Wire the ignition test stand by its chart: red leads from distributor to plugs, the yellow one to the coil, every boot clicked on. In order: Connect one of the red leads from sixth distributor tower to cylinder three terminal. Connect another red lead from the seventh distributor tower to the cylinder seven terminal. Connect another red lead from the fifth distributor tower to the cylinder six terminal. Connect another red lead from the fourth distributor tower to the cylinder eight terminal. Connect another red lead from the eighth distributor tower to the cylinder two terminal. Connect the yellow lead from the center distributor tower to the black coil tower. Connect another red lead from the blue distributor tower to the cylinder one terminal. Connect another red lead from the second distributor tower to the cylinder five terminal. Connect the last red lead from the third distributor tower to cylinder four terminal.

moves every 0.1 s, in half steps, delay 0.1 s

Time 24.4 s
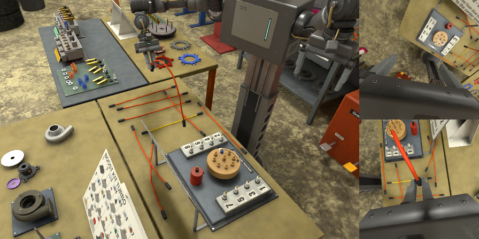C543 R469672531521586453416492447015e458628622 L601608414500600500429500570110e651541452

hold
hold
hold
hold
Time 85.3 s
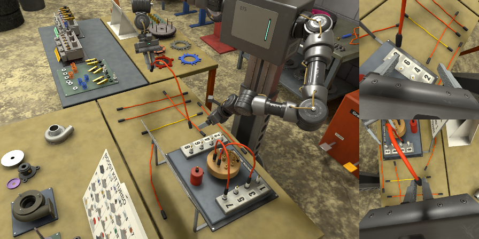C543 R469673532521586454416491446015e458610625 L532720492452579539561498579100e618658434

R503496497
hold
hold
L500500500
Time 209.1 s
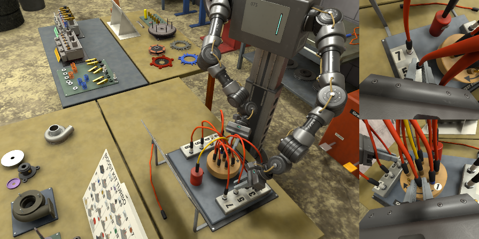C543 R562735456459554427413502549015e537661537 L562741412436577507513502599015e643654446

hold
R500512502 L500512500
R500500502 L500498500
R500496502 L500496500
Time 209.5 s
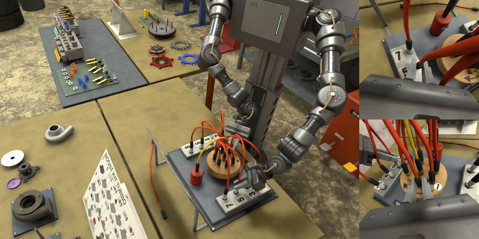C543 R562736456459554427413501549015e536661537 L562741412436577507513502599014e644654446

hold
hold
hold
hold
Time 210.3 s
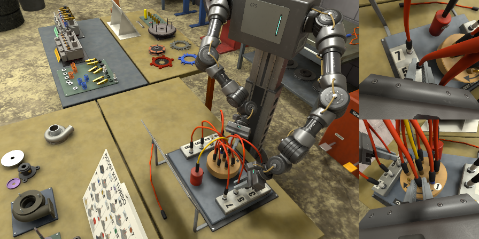C543 R562735456460557428413501549024e535661537 L562741412437577507513501599025e645653445

hold
hold
hold
hold
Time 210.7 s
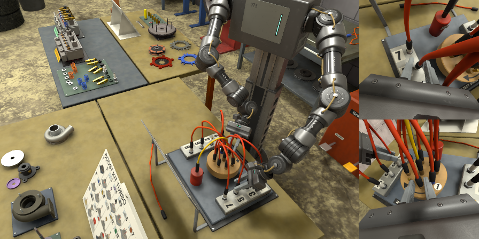C543 R562735456460557428413501549024e535661537 L562741412437577507513501599028e645653445

hold
hold
hold
R502500508 L502496500
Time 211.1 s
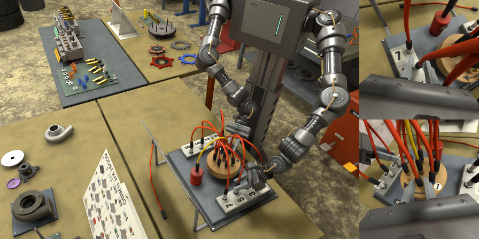C543 R562735456460557428413501549024e535661537 L562740412437577508513501599028e645653445

R505500515 L506492501
R514500526 L512486499
R522500534 L516482500
R532502534 L520478498
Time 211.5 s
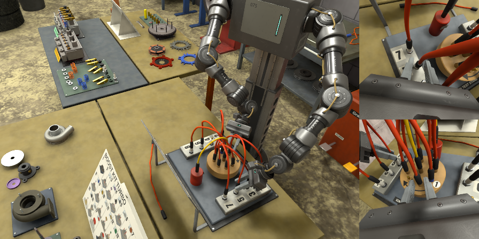C543 R563735458460557428413501549024e534662538 L563739412437577508513501599028e647652444

R539504530500496500500 L523480495
R548502532502482500500 L530482485
R552498542504470499500e483474489 L536486476
R548488561504458501500 L538486467
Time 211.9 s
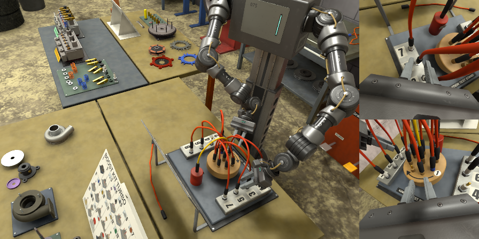C543 R571736465464557426411501545024e534664539 L568735410437577507513501599028e653649443

R539478584506452501500 L537488463
R518468600508454500500 L530492469
R498462605510462500500 L520494479
R477462599512464499500e441408492 L508498492
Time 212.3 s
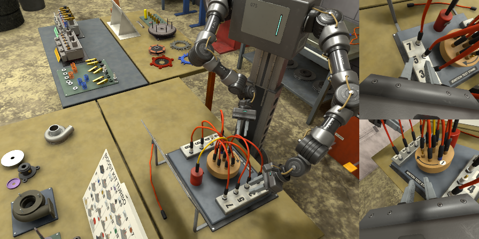C543 R579731480487560421401500516024e525652536 L575733403437577507513501599028e655647441

R459466595515464501500e442400496
R436478580515472501500e420430526
R420490565512482499532e389484571
R407502543506490499500e377518601
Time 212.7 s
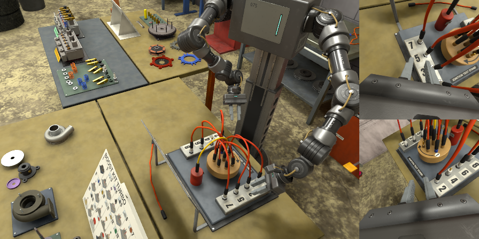C543 R572725499505567426400499493024e513635536 L577733402437577507513501599028e655647441

R401510526502496498500e391534612
R397518508500502500500e405536617
R397524498500506500500e420538620
R396528492500508500500e437540616
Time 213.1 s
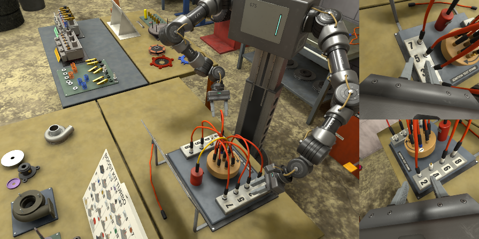C543 R552727506508570429401500489056e490640558 L576733403437577507513501599028e655647441

R396528492500510500500e452538609
R392530491498510500500e465538602
R391532489498510500500e477540593
R391532487498510500500e486532575
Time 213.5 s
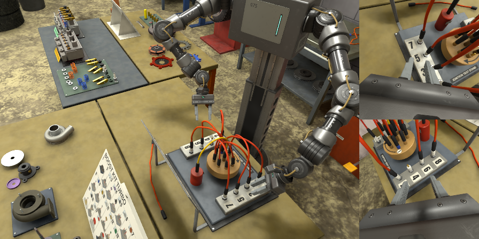C543 R531732504503570428400500495056e480647580 L577733402437577507513501599028e655647441

R393532487500510500500
R395530486500510500500
R394530484500510500500
R397530486e499498504
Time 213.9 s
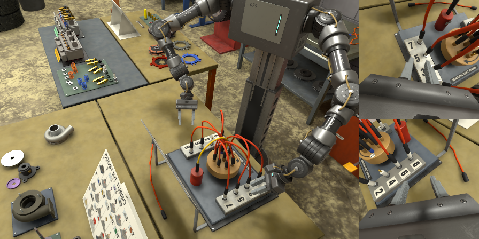C543 R507740501498569428400500503056e477651591 L576733402437577507513501599028e655647441

R397530488500504500500e502498498
R401526489e503500493
R408526490502502500500 L500500500
R410524489
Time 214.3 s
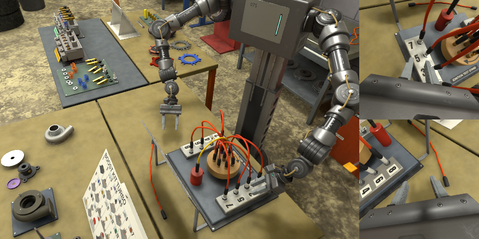C543 R488745499496569428400500505056e478651591 L576733402437577507513501599028e655647441

R410524489502500500500
R429520493
R450512495
R475506497
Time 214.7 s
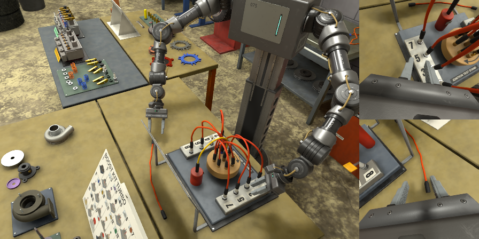C543 R471750496497570429400500505056e480654588 L576733402437577507513501599028e655647441

hold
hold
hold
hold
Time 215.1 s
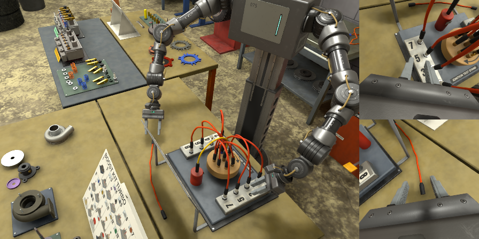C543 R468751496497570429400500505056e481655587 L576733402437577507513501599028e655647441

R500514502502502500476
R500528502
R502544502502504502500
R502550500500506502500
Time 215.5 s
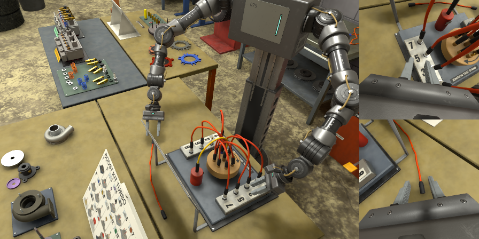C543 R468755496496571429400500506039e482657586 L576733402437577507513501599028e655647441

R502550502
R500540502
R500530500
R500524500
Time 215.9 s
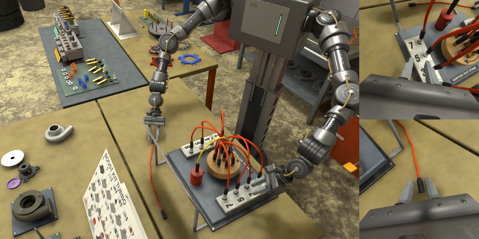C543 R468764496494571430400500509032e488665584 L576733402437577507513501599028e655647441

hold
hold
R500502500
R500502500500500500468
hold
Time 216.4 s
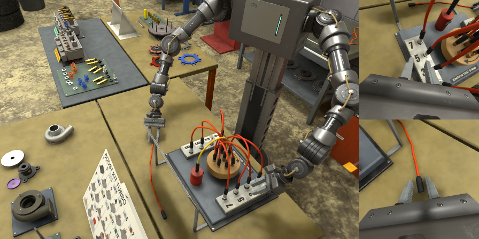C543 R468766496494571430400500509032e491668582 L576733402437577507513501599028e655647441

hold
hold
hold
hold
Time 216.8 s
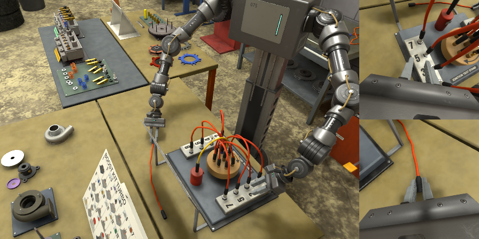C543 R468766496494571430400500508015e491669582 L576733402437577507513501599028e655647441

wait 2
R497498503
R492494508e490488502 L502498500
R487486515 L513490501
R484480522500496498500 L526478507500502500500e539476491
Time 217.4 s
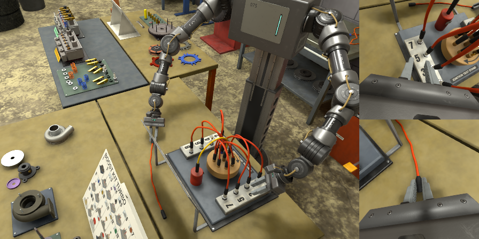C543 R467765498494571430400500509015e489667583 L577732402437577507513501599028e656646441

R482470529500494498500 L550460512498504500500
R477460536498492498500 L569446518498506500500
R473448543495488497500 L582436529500506500500
R472442551495484495500 L581436544500506500500
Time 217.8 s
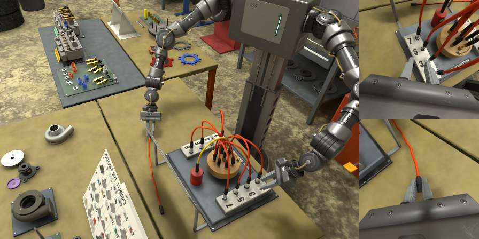C543 R463759503497570429400501504015e484662588 L587724405437578508515502599028e668641439

R469432554495482495500 L569440561500508500500
R472426557495482495500 L556452576500508500500
R478418558492478493500 L536462590500508500500
R482410557492474493500 L524472601500508500500
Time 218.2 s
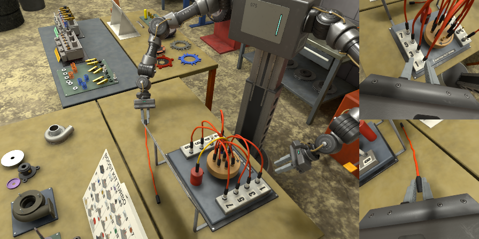C543 R457745515508568427400504492015e475651600 L601713418438578510520503598028e689633442

R489404554490472494500 L509480607500508500500e544482515
R497398550489472494500 L499488609500508500500
R507400543488474492500 L484494612500508500500
R514400538488474492500 L474502614500510500500
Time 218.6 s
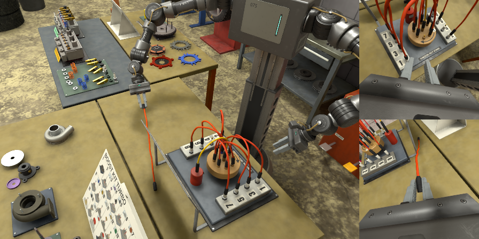C543 R456723526526561425404507472015e469635616 L602710442439578513525503597028e700630445

R523400532488474492500 L462508609500510500500
R531396530488474492500 L457512604498510500500
R538398524488474492500 L456514598498508500500
R545400519488474492500 L455514594500508500540
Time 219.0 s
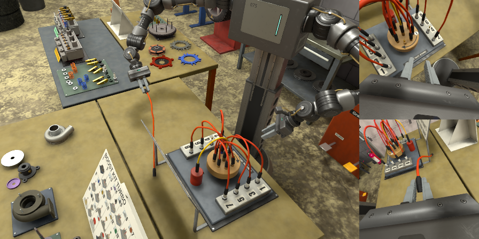C543 R461705532540554426410508457015e467626623 L595711461440578516531504595028e695633444

R552398515486474493500 L453514592500506500540e436532487
R558396514484474493500 L452512590500504500540
R562396513484474493500 L448512591500502500540
R564400513484476491500 L448512589500498500540
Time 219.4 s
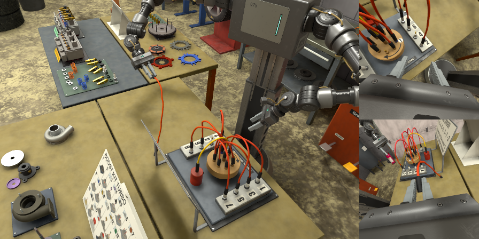C543 R471684536555545430419507441015e468617632 L585714480440578518534504594066e683640442

R564404513486478491500 L447510583500496500531
R563410515486478493500 L444508580500496500500
R559418516486480493500 L432510574500496500500e388536510
R554424515486482493500 L419512571500496500500e377534517
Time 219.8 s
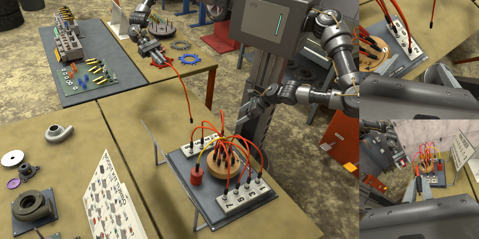C543 R484666538567536435430504429015e469611639 L574716497440578517532504595100e666650443

R546434513489486494500 L410516559500496500500e378530525
R540444514491488496500 L412516548e393524527
R531456512493492495500 L431514531
R524464509495494497500 L455508518
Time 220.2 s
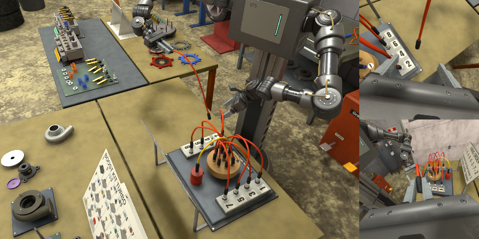C543 R493653541574529439437501423015e471609644 L556719508440578516530504595100e642656447

R518476508498496498500 L479504507
R513486505498496498500
R507492503
hold
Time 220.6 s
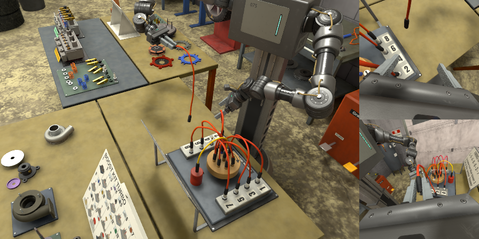C543 R496649543576527441439500421015e472608646 L552720509440578516530504595100e635657449

hold
R500500500
hold
hold
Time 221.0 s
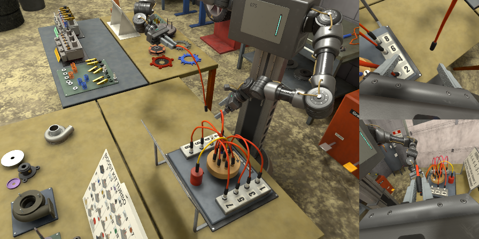C543 R496649543576526441439500421015e472608646 L552720509440578516530504595100e636657449

hold
hold
hold
hold
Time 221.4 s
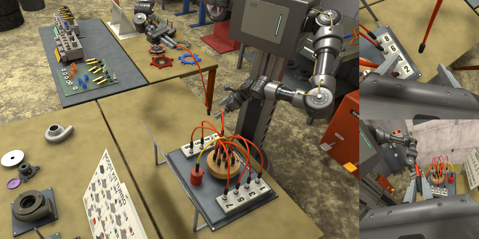C543 R496649543576526441439500421015e472608646 L552720509440578516530504595100e636657449

hold
hold
hold
hold
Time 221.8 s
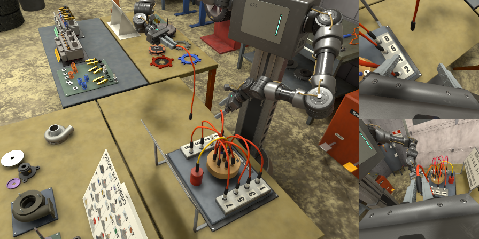C543 R496649543576526441439500421015e472608646 L552720509440578516530504595100e636657449

hold
hold
hold
hold
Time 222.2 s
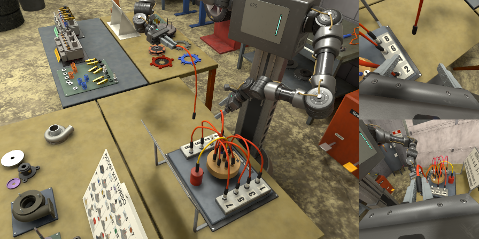C543 R496649543576526441439500421015e472608646 L552720509440578516530504595100e636657449

hold
hold
hold
hold
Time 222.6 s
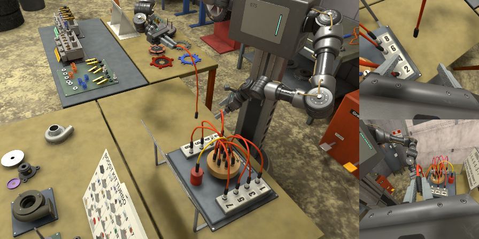C543 R496649543576526441439500421015e472608646 L552720509440578516530504595100e636657449

hold
hold
hold
hold
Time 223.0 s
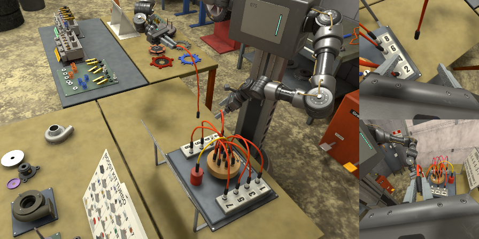C543 R496649543576526441439500421015e472608646 L552720509440578516530504595100e636657449

hold
hold
hold
hold
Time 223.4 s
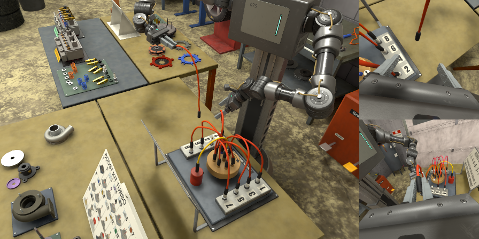C543 R496649543576526441439500421015e472608646 L552720509440578516530504595100e636657449

hold
hold
hold
hold
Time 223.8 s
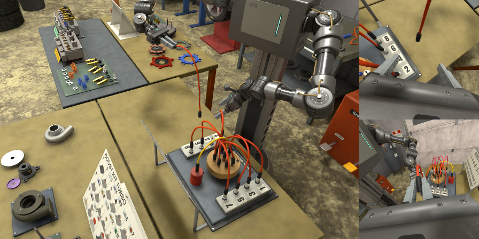C543 R496649543576526441439500421015e472608646 L552720509440578516530504595100e636657449

hold
hold
hold
hold
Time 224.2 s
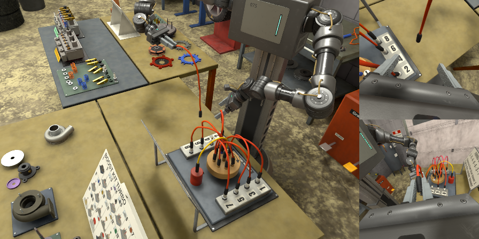C543 R496649543576526441439500421015e472608646 L552720509440578516530504595100e636657449

hold
hold
hold
hold
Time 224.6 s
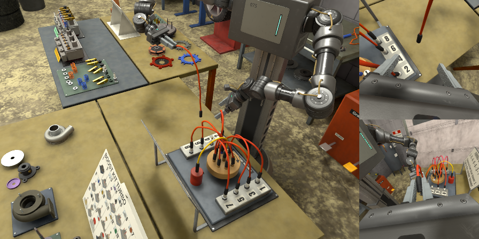C543 R496649543576526441439500421015e472608646 L552720509440578516530504595100e636657449

hold
hold
hold
hold
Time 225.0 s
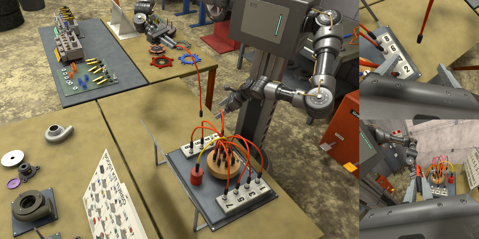C543 R496649543576526441439500421015e472608646 L552720509440578516530504595100e636657449

L490506502500500502460
L476516503500498502460
L455530508503494503460
L437538510505492505460
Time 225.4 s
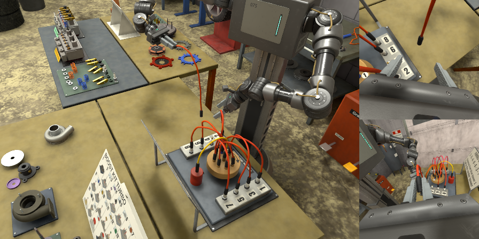C543 R496649543576526441439500421015e472608646 L549722510439578515529504596076e635659450

L435536512505494505471
L439524511503496503500
L443512512e456506524
L450506513e456500522
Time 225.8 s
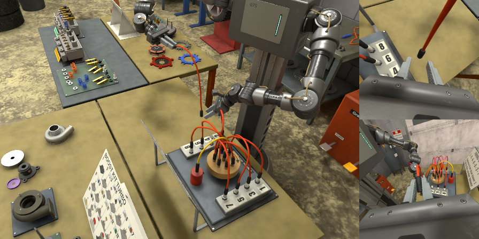C543 R496649543576526441439500421015e472608646 L536729512436575515525502597040e628665457

L461502511e465498518
L475500508e478500511
L488500503e491500504
Le498500500
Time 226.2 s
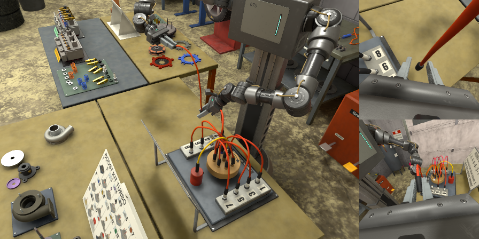C543 R496649543576526441439500421015e472608646 L529729514436575515525502597040e621665461

hold
L502500500500500502460
L500500500
L500500500500500500500
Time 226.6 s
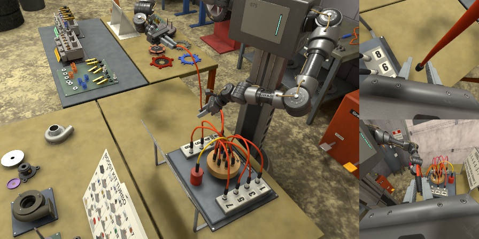C543 R496649543576526441439500421015e472608646 L529729514436575515525502597021e621666461

hold
hold
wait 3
R505510497500502500500 L502488498
R511524494498506498500 L501476494
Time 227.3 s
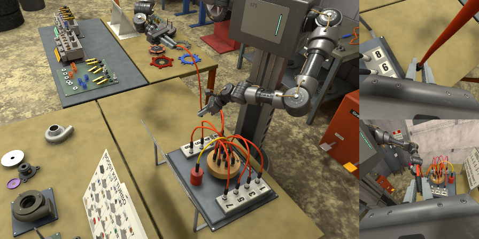C543 R496649543576526441439500421015e472609646 L529729514436575515525502597014e621665461

R522546487498510498500 L503454487498502498500
R527562484498514498500 L504438483495504497500
R533572483498516498500 L503428477493504497500e483440471
R535576480498516498500e495528487 L505428474495504497500
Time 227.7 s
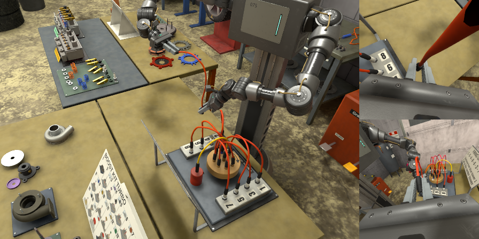C543 R500657540573525436434499425015e471612646 L529721512436576515527504596014e620660458

R535578480498516498500e493530479 L506428470495504497500
R535576480498516498500e495538477 L507432466495504497500
R535578480498516498500e498552480 L507436458495504497500
R535576480498516498500 L508438453495504497500
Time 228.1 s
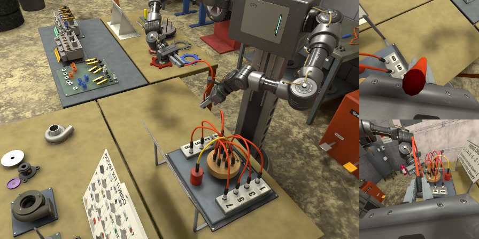C543 R508674536565522427426499433015e470622641 L530705505438577514530507595014e618645451

R537580480498518498500 L509440449493504497500
R538582479497518497500 L510442444493504497500
R538582479497518497500 L510442443496504499500
R535578480498516498500 L512446442496504499500
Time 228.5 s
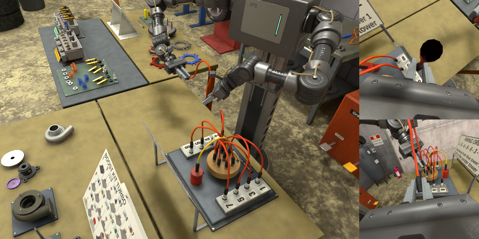C543 R514688532557520421419499441015e470631636 L532695496440579512532510594014e621636447

R535576480498516498500 L512448444495504497500
R535576480496516499500e516570462 L510450444495504497500
R533578483498516498500 L510452443495504497500
R533576483498516498500 L510452441496504499500
